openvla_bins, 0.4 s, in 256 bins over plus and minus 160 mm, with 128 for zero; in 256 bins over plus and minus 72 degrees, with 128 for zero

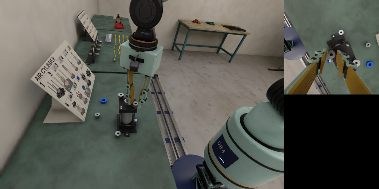R -27 26 577, -12 76 64, -90 -35 24, 32. Camera 1433, 12 -76 -64

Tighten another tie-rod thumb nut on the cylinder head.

128 128 128 136 81 88 46
